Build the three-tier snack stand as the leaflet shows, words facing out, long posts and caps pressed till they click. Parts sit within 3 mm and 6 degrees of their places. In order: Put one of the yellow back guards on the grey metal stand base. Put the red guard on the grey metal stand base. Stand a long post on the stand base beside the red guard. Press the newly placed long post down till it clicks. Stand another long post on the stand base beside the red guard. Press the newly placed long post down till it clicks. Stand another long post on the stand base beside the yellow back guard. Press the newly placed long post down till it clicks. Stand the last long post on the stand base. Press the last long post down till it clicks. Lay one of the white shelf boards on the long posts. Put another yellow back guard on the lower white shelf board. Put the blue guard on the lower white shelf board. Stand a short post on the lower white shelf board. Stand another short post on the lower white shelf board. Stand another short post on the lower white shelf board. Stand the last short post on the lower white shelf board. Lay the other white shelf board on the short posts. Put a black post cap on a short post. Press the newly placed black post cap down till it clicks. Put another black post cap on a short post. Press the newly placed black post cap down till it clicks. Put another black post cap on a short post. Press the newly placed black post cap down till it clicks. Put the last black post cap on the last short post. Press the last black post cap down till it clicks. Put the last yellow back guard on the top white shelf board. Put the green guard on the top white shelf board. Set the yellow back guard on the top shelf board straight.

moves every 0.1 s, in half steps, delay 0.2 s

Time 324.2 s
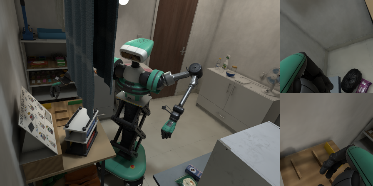C528 R359686547489597476411501546018t515530625i524563625m507563625r490540566l478539560e384643632 L565708486500600499563501578000t521456580i518453624m506456574r490460566l478462560e616606557

B517530425
B516529427
B515527434
B513522444
B510517458
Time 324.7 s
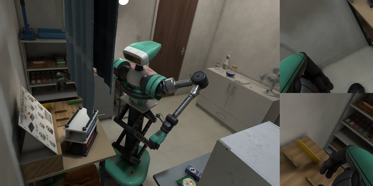C528 R360686573483597481427501568018t515530625i524563625m507563625r490540566l478539560e408643649 L541709457500600500582500558000t521456580i518453624m506456574r490460566l478462560e609606509

B506511474
B502505489
hold
hold
hold
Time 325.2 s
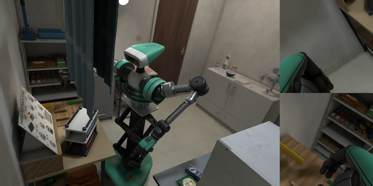C528 R361686582481597483435501576018t515530625i524563625m507563625r490540566l478539560e416643653 L529709448500600500587500549000t521456580i518453624m506456574r490460566l478462560e604606496

hold
R481516497498502504500
R461534502498506508500
R441552505497508510500
R430560504496510512500
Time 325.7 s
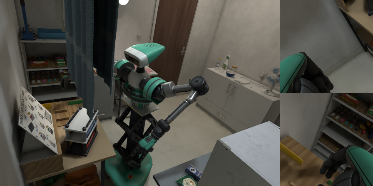C528 R359688582479596482435500576018t515530625i524563625m507563625r490540566l478539560e415644652 L529709448500600500587500549000t521456580i518453624m506456574r490460566l478462560e604606496

R426568504495512513500
R427568502495512513500
R427566502495510513500
R425564501496510516500
R424566503496512516500
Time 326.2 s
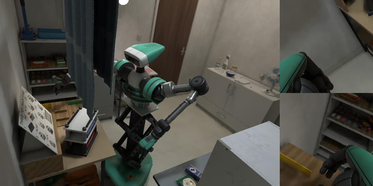C528 R343702583470593481442498581018t515530625i524563625m507563625r490540566l478539560e413648646 L529709449500600500587500549000t521456580i518453624m506456574r490460566l478462560e604606497

R426566504494512515500e484524449
R426566504495510513500
R427562502495510513500
R436556500495510513500
R450544501496508512500
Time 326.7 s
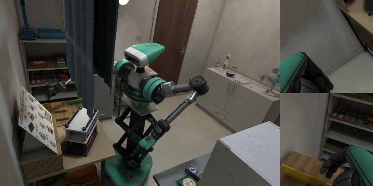C528 R321721583457588481451495587018t515530625i524563625m507563625r490540566l478539560e408657630 L529709449500600499587500549000t521456580i518453624m506456574r490460566l478462560e604606497

R472524501
R490508502
hold
hold
hold
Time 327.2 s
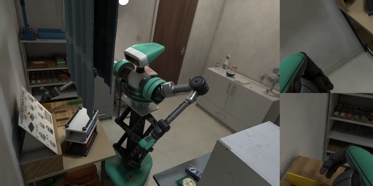C528 R312729583451585481455494589018t515530625i524563625m507563625r490540566l478539560e408661622 L529709449500600500587500549000t521456580i518453624m506456574r490460566l478462560e604606497

R500522504501502503500
R500542509t500504500i500497500m500497500
R501550507t500506500i500495500m500495500
R500540504t500506500i500495500m500495500
R500526500t500505500i500495500m500495500
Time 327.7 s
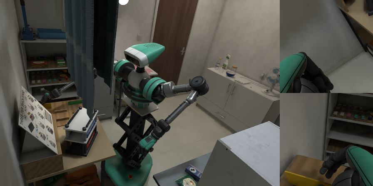C528 R312733584450585482456493590017t515531625i524563625m507563625r490540566l478539560e408663621 L529709449500600500587500549000t521456580i518453624m506456574r490460566l478462560e604606497

Rt500505500i500495500m500495500
Rt500505500i500495500m500495500
Rt500505500i500494500m500495500
Rt500504498i500498499m500498499
R500498500t501509496i499497498m499497497r500500498l501500498
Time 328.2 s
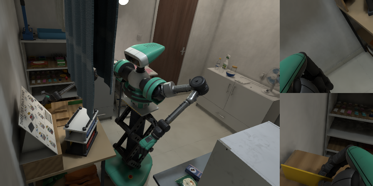C528 R312739585450585482456493590001t515539625i524555626m507555626r490540566l478539559e409666619 L529709449500600500587500549000t521456580i518453624m506456574r490460566l478462560e604606497

R500482500t501515494i498495497m499495496r500500497
R500460500t501510496i499496498m499496498r500500497l501500497
R500440500t501509497r500500497e494468524
R500436500r500500497l501500498e494466524
R499456502r500500497l500500498
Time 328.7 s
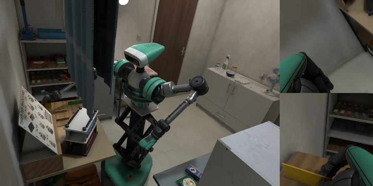C528 R312735584450584482456493590000t515540624i524554625m506554625r490540563l479539557e408664621 L529709449500600500587500549000t521456580i518453624m506456574r490460566l478462560e604606497

R502484501
Rr500501497l500500498
hold
R504498497r500501498l500501498
R522490489500496500500
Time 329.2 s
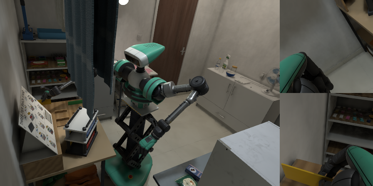C528 R312726585450584482456493590000t515540624i524554625m506554625r490540558l479539554e408659624 L529709449500600500587500549000t521456580i518453624m506456574r490460566l478462560e604606496

R546480477500490500500
R570468467500484500500r499501499l500501499
R585462459498480499500t501510496i498495498m500495497
R594460455498480499500t501512496i498494498r500501499l500501499
R596460451500480500500t501513495i498493497m500494497r500502499e509478539
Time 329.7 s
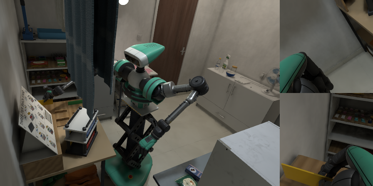C528 R321723580451584479451493587000t515540624i524554625m506554625r490541557l478541552e408657631 L529709449500600500587500549000t521456580i518453624m506456574r490460566l478462560e604606497

R593458448500480500500e506476528
R592458447498480499500
R592458447498480499500
R590456446498480499500
R589456443498478499500
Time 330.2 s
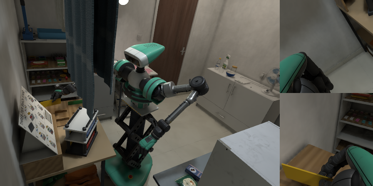C528 R347711567455584469435494576000t515541624i523554625m506554625r490543556l478542551e411652641 L529709449500600500587500549000t521456580i518453624m506456574r490460566l478462560e604606497

R587456442500478500500
R585456438500478500500
R582456435498476499500e491490479
R581454432498474499500e488488471
R578454430498474499500e487488464
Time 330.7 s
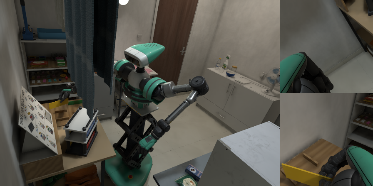C528 R368700554461583461424494564000t515541624i523554625m506554625r490543556l478542551e410651640 L529709449500600500587500549000t521456580i518453624m506456574r490460566l478462560e604606497

R574454428501474498500t501508497i499496498m500496498
R570450424498472499500
R564452421498472499500
R559452418498472499500e487486443
R556452416500472500500e489482435
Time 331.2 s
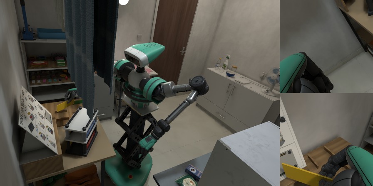C528 R388689536471583453411495545000t515540624i523554625m507554625r490543556l478542551e407649630 L529709449500600500587500549000t521456580i518453624m506456574r490460566l478462560e604606496

R556452416498474499500t501510497i500495499e493482433
R551454425497476501500t501509498e496486444
R543462437497478501500t501510497m499496498e499488454
R536476444498482499500t501512496i498494498m499495498e501492455
R532492452498486499500t501509497i499496498m499496498e502498458
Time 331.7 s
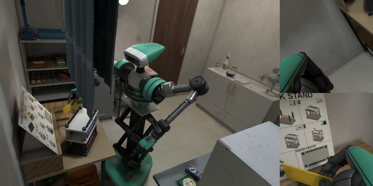C528 R403677515483583447403495523000t515540624i524554625m507554625r490543556l478542551e405645614 L529709449500600500587500549000t521456580i518453624m506456574r490460566l478462560e604606497

R521518468500492500500i499495498e501508476
R510532485e502512488
R502528496
hold
hold
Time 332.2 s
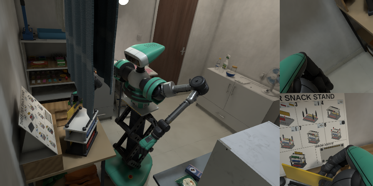C528 R410677504489582445401495513000t515540624i524554625m506554625r490543556l478542551e405645606 L529709449500600500587500549000t521456580i518453624m506456574r490460566l478462560e604606496

hold
hold
hold
R500502504496496500500
R499504506491494500500
R499504506
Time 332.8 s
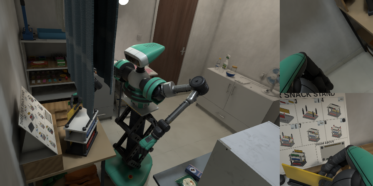C528 R410679505489582444401495513000t515540624i524554625m506554625r490543556l478542551e405646606 L529709449500600500587500549000t521456580i518453624m506456574r490460566l478462560e604606497

R500504504
R502510501
R501516498
R500516500
R500512504
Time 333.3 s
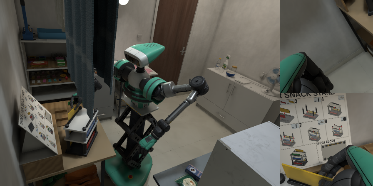C528 R410680505490580441401496511000t515540624i524554625m506554625r490543556l478542551e405647609 L529709449500600500587500549000t521456580i518453624m506456574r490460566l478462560e604606497

R501508507502500501500
R500504504503500499500
R500504500505500498500
R500506496507500499500
R500506496509500500500
